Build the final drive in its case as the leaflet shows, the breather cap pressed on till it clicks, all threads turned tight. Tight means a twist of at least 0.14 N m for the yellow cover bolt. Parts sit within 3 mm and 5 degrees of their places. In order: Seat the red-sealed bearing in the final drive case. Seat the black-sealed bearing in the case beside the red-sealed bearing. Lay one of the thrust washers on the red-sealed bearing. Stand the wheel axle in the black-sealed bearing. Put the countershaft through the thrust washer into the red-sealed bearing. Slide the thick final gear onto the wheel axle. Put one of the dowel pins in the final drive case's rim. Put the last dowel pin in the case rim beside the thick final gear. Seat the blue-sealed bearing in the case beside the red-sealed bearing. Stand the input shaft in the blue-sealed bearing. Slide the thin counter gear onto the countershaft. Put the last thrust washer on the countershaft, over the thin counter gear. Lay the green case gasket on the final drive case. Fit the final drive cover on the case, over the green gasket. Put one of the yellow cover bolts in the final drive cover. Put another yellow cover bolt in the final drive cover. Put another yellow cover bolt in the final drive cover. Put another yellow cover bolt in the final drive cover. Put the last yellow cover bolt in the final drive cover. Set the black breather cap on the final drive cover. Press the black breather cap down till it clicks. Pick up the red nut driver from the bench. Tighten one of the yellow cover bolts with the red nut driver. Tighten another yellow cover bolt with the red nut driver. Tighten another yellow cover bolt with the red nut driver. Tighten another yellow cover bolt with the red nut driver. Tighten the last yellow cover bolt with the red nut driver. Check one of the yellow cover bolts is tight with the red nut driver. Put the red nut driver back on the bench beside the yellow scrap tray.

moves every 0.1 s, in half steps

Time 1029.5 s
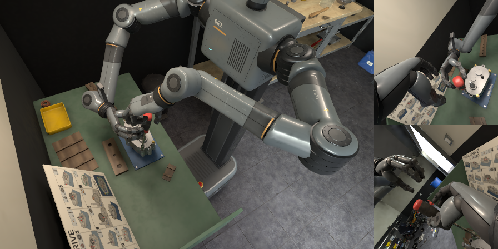C555 R478674365600502499499499400042t517518624i526576625m506576625r485576621e456631461 L485651352500600500600500500057t516490624i527417625m506417625r487460567e589598306

R556506502495500516500t500505500i500497500m500497500r500497500 L551508438500504500500
R562506505495500516500t500511500i499492500m500492500r501492500 L538510455500518500500
R558506504495500514500t500513500i499488500m500488500r501488500 L526514468500530498500
R538506501495500510500t500510500i499489500m500488500r501489500 L520520471500534498500
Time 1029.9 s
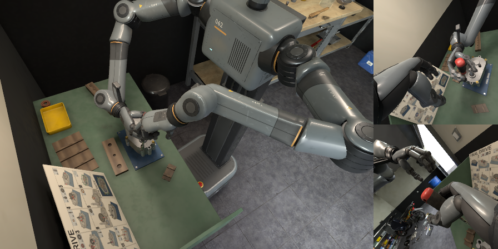C555 R491675366599513499500495400026t517526624i526569625m506569625r485569621e456630466 L495653342500600501599500487058t516491624i527416625m506416625r487460567e603596307

R518504499498500506500t501508498i500495499m500498499r500495500 L518522471500536500500
Rt500501500i500498500m500499500 L518524471500536500500
R502500500t501505498i500496499m500498499r500499500 L520524473500536500500
Rt501515495i499490497m500493498r500498500 L520522477500536500500
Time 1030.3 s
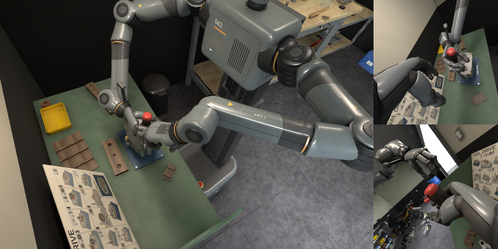C555 R493676366599516499500494400015t517532623i525563624m506564624r486564621e456630467 L499658336500600501592500461058t516491624i527416625m506416625r487460567e607595308

Rt500500501i500499500m500497500 L518520477498534500500e500498500
Rt500504499i500498499 L515518481498528500500
Rt499491503i500505502 L511514485500522500500
R496498500500500498500 L509510489500516500500
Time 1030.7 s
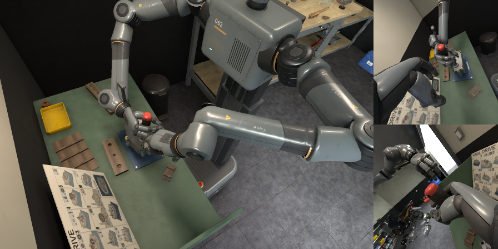C555 R493676366599516499500494400006t517538622i525559623m506561624r486562621e456630467 L502662332500600501582501442058t516491624i527416625m506416625r487460567e607595307

R490496497502500496500 L507506492500512500500
R486496497502500494500 L504504496
R482496497502500494500
R480494497503500492500 L500500500
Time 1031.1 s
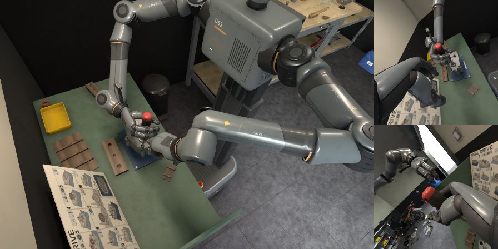C555 R490675365599512499499496400013t517532623i525561625m506561624r486562621e456630465 L503663331499600501578501438058t516491624i527416625m506416625r487460567e607596307

R480494497503500492500
R482496497503500492500
R482496497502500494500
R484496497502500494500
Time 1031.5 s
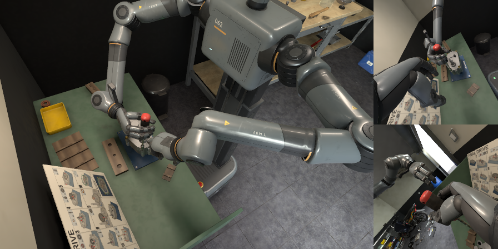C555 R486674365600507499499498400013t517532623i525561625m506561624r486562621e456630463 L503663331500600501578501438058t516491624i527416625m506416625r487460567e607596307

R486496497502500494500
R488496497502500494500
R488496497500500496500
R490496499500500496500
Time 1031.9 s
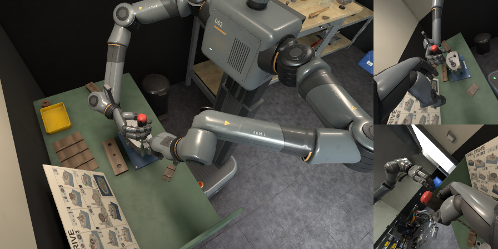C555 R483673364600503499499499400013t517532624i525561625m506561624r486562621e456631462 L503663331500600501578501438058t516491624i527416625m506416625r487460567e607596307

R492498499
R494498500502500498500
R496498500
R496498500500500498500
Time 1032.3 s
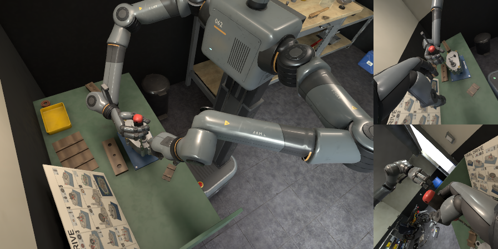C555 R482672364600501499499500400013t517532624i525561625m506561624r486562621e456631461 L503663331500600501578501438058t516491624i527416625m506416625r487460567e607596307

hold
R498500500
hold
hold
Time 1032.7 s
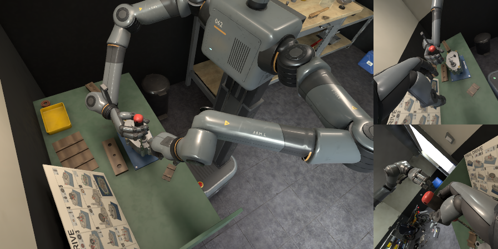C555 R481672364600500499499500400013t517532624i525561625m506561624r486562621e456631461 L503663331500600501578501438058t516491624i527416625m506416625r487460567e607596307

hold
hold
hold
hold
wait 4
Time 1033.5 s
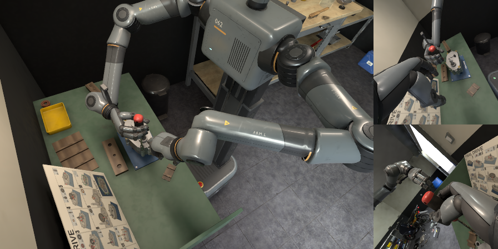C555 R481672364600500499499500400013t517532624i525561625m506561624r486562621e456631461 L503663331500600501578501438058t516491624i527416625m506416625r487460567e607596307

hold
hold
hold
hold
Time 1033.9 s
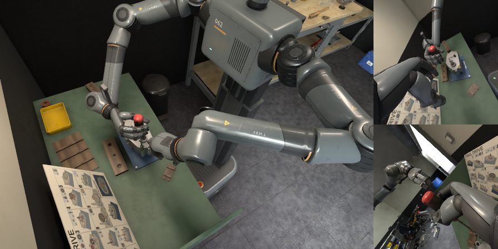C555 R481672364600500499499500400013t517532624i525561625m506561624r486562621e456631461 L503663331500600501578501438058t516491624i527416625m506416625r487460567e607596307

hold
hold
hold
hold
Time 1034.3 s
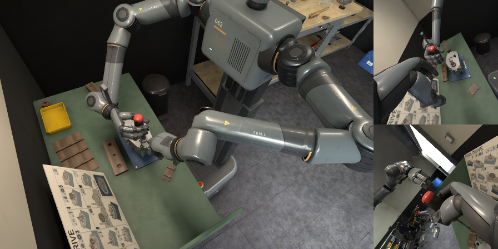C555 R481672364600500499499500400013t517532624i525561625m506561624r486562621e456631461 L503663331500600501578501438058t516491624i527416625m506416625r487460567e607596307

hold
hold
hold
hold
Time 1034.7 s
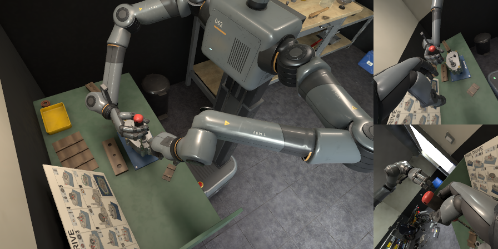C555 R481672364600500499499500400013t517532624i525561625m506561624r486562621e456631461 L503663331500600501578501438058t516491624i527416625m506416625r487460567e607596307

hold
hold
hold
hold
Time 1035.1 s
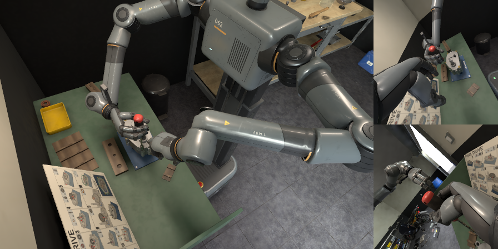C555 R481672364600500499499500400013t517532624i525561625m506561624r486562621e456631461 L503663331500600501578501438058t516491624i527416625m506416625r487460567e607596307

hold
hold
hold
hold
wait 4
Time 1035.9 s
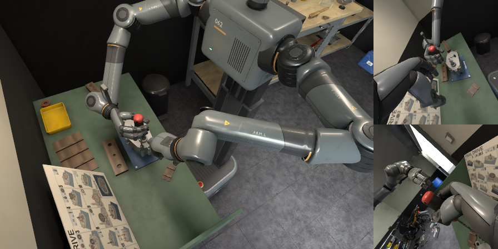C555 R481672364600500499499500400013t517532624i525561625m506561624r486562621e456631461 L503663331500600501578501438058t516491624i527416625m506416625r487460567e607596307

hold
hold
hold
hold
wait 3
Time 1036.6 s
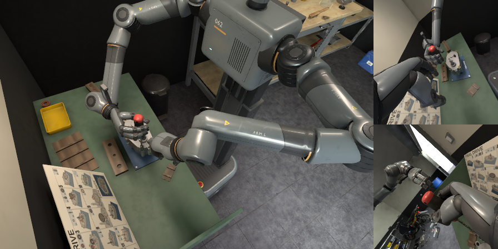C555 R481672364600500499499500400013t517532624i525561625m506561624r486562621e456631461 L503663331500600501578501438058t516491624i527416625m506416625r487460567e607596307

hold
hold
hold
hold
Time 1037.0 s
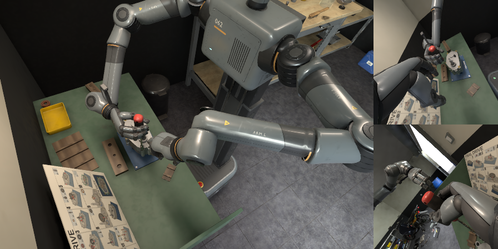C555 R481672364600500499499500400013t517532624i525561625m506561624r486562621e456631461 L503663331500600501578501438058t516491624i527416625m506416625r487460567e607596307

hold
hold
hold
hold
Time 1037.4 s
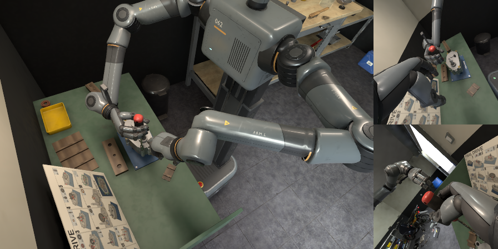C555 R481672364600500499499500400013t517532624i525561625m506561624r486562621e456631461 L503663331500600501578501438058t516491624i527416625m506416625r487460567e607596307

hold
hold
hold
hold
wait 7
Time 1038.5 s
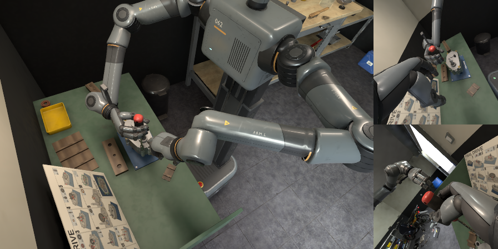C555 R481672364600500499499500400013t517532624i525561625m506561624r486562621e456631461 L503663331500600501578501438058t516491624i527416625m506416625r487460567e607596307

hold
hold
R504498498502502500500t500498500i500502500m500502500r500502500
R510496499506504500500t500496500i500504500m500504500r500504500
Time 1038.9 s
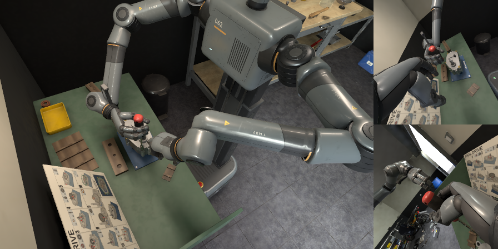C555 R482672363600500498498501400015t517531624i525562625m506562624r486563621e456631461 L503663331500600501578501438058t516491624i527416625m506416625r487460567e607596307

R514492499508504499500
R518488499510506499500i500502500r500502500
R520484500510508501500
R518482499510508501500
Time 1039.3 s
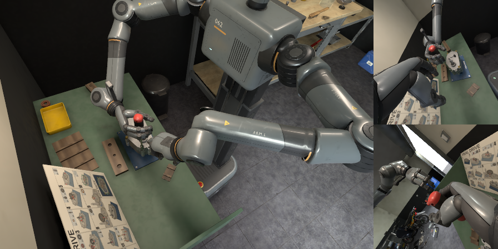C555 R486669363600500493493509401020t517528623i525565625m506565624r486565621e455628466 L503663331500600501578501438058t516491624i527416625m506416625r487460567e607596307

R512480499510508499500
R506480498510508499500
R502482498508506499500
R500484498506504498500
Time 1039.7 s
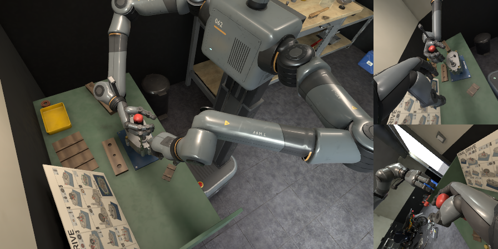C555 R487666363599500489489515402020t517528623i525565625m506565624r486565621e454624470 L503663331500600501578501438058t516491624i527416625m506416625r487460567e607596307

R498490498504504498500
R500492500504502500500
hold
R500498500500500500500
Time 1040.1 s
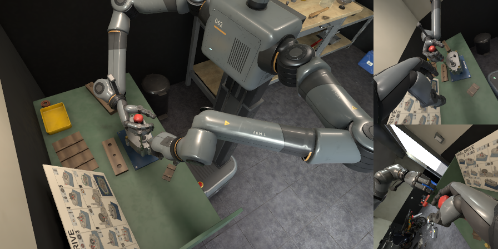C555 R487664362599500487487518402020t517528623i525565625m506565624r486565621e454622471 L503663331500600501578501438058t516491624i527416625m506416625r487460567e607596307

hold
hold
Rt500503500i500497500m500498500r500497500
Rt500505500i500495500m500496500r500495500
Rt500505500m500496500
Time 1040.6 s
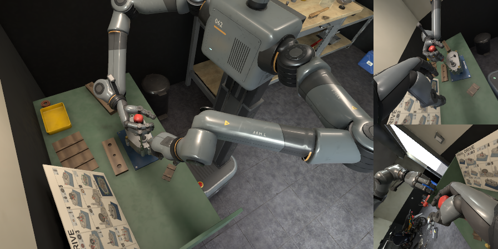C555 R487664362599500487487518402014t517531624i525562625m506563624r486562621e454622471 L503663331500600501578501438058t516491624i527416625m506416625r487460567e607596307

Rt500505500i500495500m500496500r500495500
Rt500504500i500495500m500496500r500495500
Rt500504500i500495500m500496500r500495500
Rt500504500i499495500m500496500r500495500
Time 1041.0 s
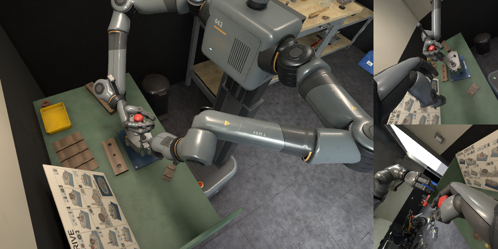C555 R487664362599500487487518402004t517536624i524556625m506558624r487556621e454622471 L503663331500600501578501438058t516491624i527416625m506416625r487460567e607596307

Rt500504500i499494500m500495500r500495500
Rt500504500m500495500r500496500
Rt500504500m500495500
Rt501503499i500497499m500499500
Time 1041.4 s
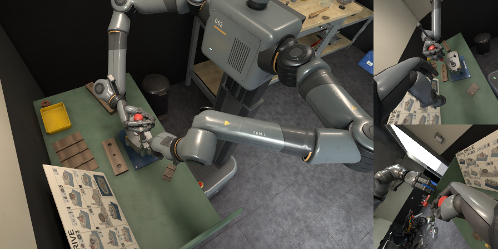C555 R487664362599500487487518402000t516540624i524552625m506553624r487552621e454622471 L503663331500600501578501438058t516491624i527416625m506416625r487460567e607596307

Rt501507498i500495498m500499499
Rt502512496i499493497m500498498
hold
hold
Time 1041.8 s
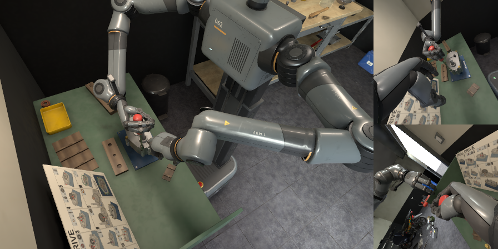C555 R486664362599500487487517402000t518548621i524557626m506550623r487553621e454622471 L503663331500600501578501438058t516491624i527416625m506416625r487460567e607596307

Rt500505498
R502500502
hold
hold
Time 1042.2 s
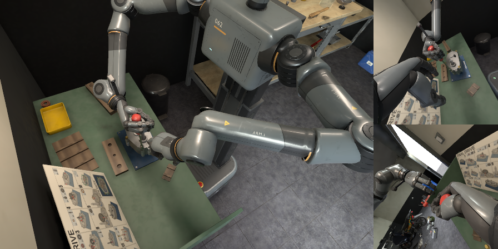C555 R486664362599500487487517402000t519549620i524558627m506549623r487553621e454622470 L503663331500600501579501438058t516491624i527416625m506416625r487460567e607596307

hold
hold
hold
hold
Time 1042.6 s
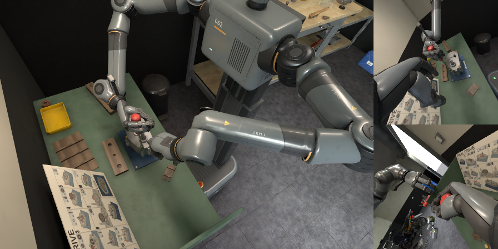C555 R486664362599500487487517402000t519549620i524558627m506550623r487552621e454622471 L503663331500600501579501438058t516491624i527416625m506416625r487460567e607596307

hold
hold
hold
hold
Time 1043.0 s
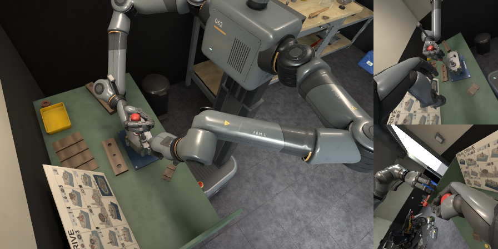C555 R487664362599500487487517402000t519549620i524558627m506550623r487552621e454622471 L503663331500600501578501438058t516491624i527416625m506416625r487460567e607596307

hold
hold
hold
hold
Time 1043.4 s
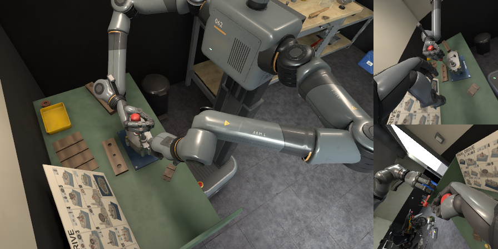C555 R487664362599500487487517402000t519549620i524558626m506550623r487552621e454622471 L503663331500600501578501438058t516491624i527416625m506416625r487460567e607596307

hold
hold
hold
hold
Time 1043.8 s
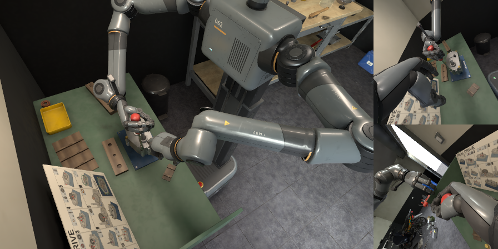C555 R487664362599500487487517402000t519549620i524558626m506550623r487552621e454622471 L503663331500600501578501438058t516491624i527416625m506416625r487460567e607596307

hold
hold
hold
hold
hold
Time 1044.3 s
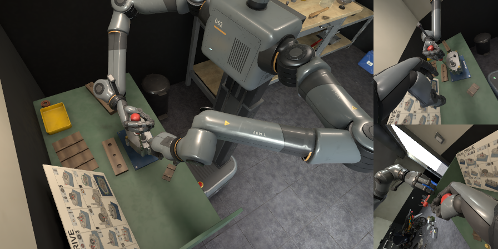C555 R487664362599500487487517402000t519549620i524558627m506550623r487552621e454622471 L503663331500600501578501438058t516491624i527416625m506416625r487460567e607596307

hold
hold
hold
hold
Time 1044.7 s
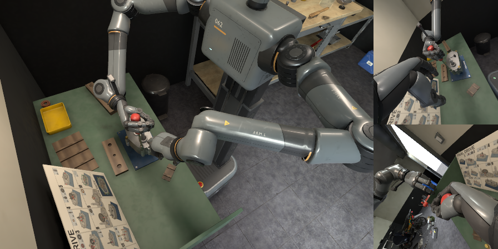C555 R487664362599500487487517402000t519549620i524558627m506550623r487552621e454622471 L503663331500600501578501438058t516491624i527416625m506416625r487460567e607596307

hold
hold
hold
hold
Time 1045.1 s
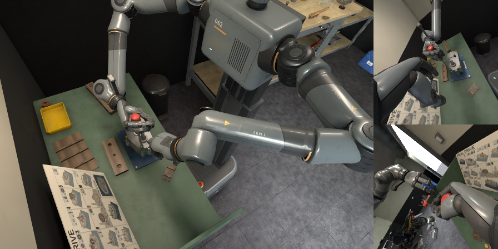C555 R487664362599500487487517402000t519549620i524558627m506550623r487552621e454622471 L503663331500600501578501438058t516491624i527416625m506416625r487460567e607596307

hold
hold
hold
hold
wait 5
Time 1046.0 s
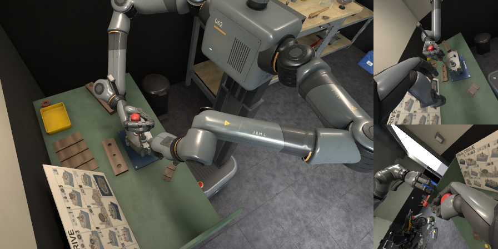C555 R487664362599500487487517402000t519549620i524558627m506550623r487552621e454622471 L503663331500600501578501438058t516491624i527416625m506416625r487460567e607596307

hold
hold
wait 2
R502504500504500498500t499500500i499488496m500502501r500501500
R504508500506500498500t498493501i500494497m500506501r500504500
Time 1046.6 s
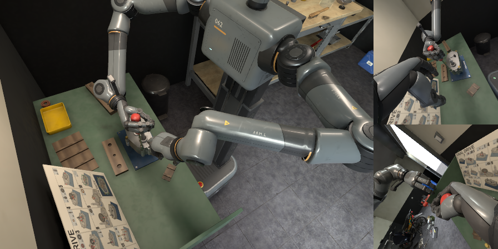C555 R487665362599500487487518403000t519549621i524558627m506550623r487553621e454622470 L503663331500600501578501438058t516491624i527416625m506416625r487460567e607596307

R504510500508500499500t498485503i500502499m500510502r499508500
R504510500510500499500t498484503i500505499m500511501r499508500
R504508500510500499500t499488502i501507500
R504506500508500499500t499499500i500498499m500499500r500498500
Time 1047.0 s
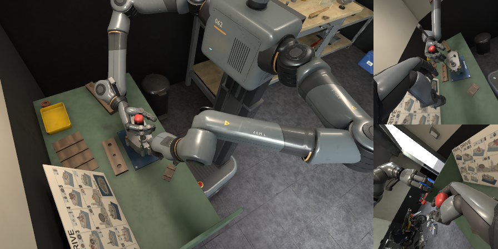C555 R488667362599500487488525404012t517533624i525562625m506561624r486561621e454621470 L503663331500600501578501438058t516491624i527416625m506416625r487460567e607596307

R504504500508500499500t500503500m500496500
R504500500508500499500
R502498500506500500500i500499500
R502500500504500500500
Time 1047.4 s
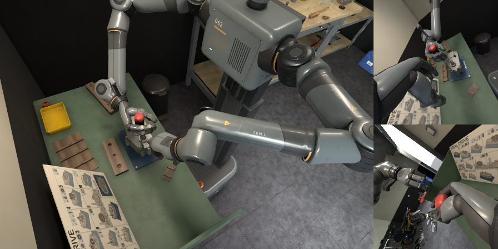C555 R488667362599500487488530405004t517537623i524557624m506557624r487557621e453620470 L503663331500600501578501438058t516491624i527416625m506416625r487460567e607596307

hold
R500500500502500500500
R500500500
hold
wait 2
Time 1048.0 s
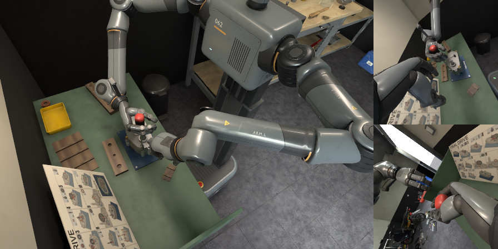C555 R488667362599500487488531406004t517537623i524557624m506557624r486557621e453619469 L503663331500600501578501438058t516491624i527416625m506416625r487460567e607596307

hold
hold
hold
hold
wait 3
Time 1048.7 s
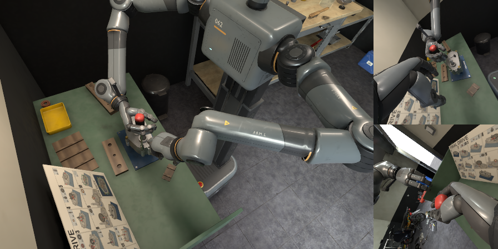C555 R488667362599500487488531406004t517537623i524557624m506557624r486557621e453619469 L503663331500600501578501438058t516491624i527416625m506416625r487460567e607596307

hold
hold
hold
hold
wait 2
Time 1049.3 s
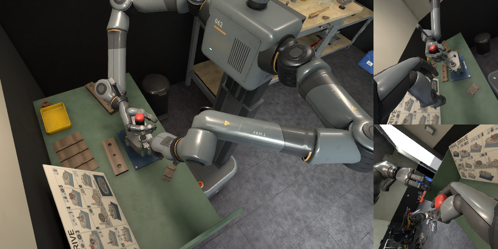C555 R488667362599500487488531406004t517537623i524557624m506557624r487557621e453619469 L503663331500600501578501438058t516491624i527416625m506416625r487460567e607596307

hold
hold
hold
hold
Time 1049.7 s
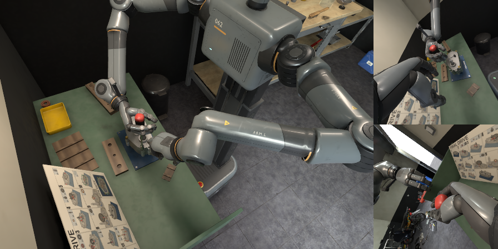C555 R488667362599500487488531406004t517537623i524557624m506557624r486557621e453619469 L503663331500600501578501438058t516491624i527416625m506416625r487460567e607596307

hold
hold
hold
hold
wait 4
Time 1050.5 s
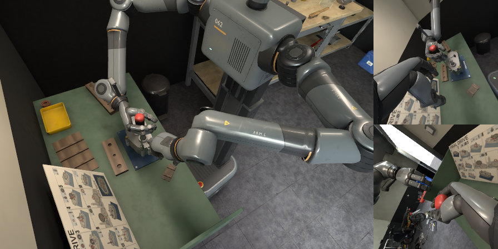C555 R488667362599500487488531406004t517537623i524557624m506557624r486557621e453619469 L503663331500600501578501438058t516491624i527416625m506416625r487460567e607596307

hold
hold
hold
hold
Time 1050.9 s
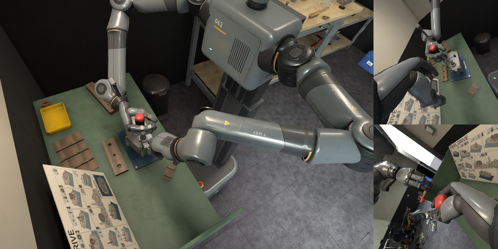C555 R488667362599500487488531406004t517537623i524557624m506557624r487557621e453619469 L503663331500600501578501438058t516491624i527416625m506416625r487460567e607596307

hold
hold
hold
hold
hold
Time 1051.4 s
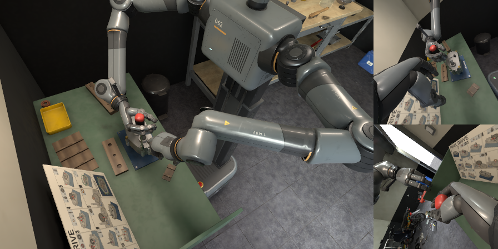C555 R488667362599500487488531406004t517537623i524557624m506557624r487557621e453619469 L503663331500600501578501438058t516491624i527416625m506416625r487460567e607596307

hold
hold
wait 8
R500500500502500498500
R500500500506500498500
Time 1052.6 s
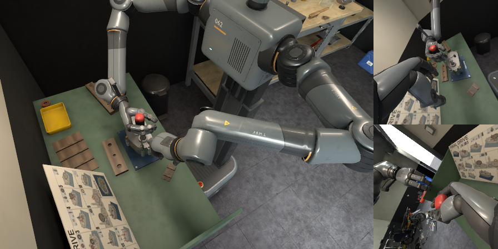C555 R488667362599500487488531406004t517537623i524557624m506557624r486557621e453619469 L503663331500600501578501438058t516491624i527416625m506416625r487460567e607596307

R500500500510500499500
R498500500510500499500
R498500502510500499500
R498500502510500499500
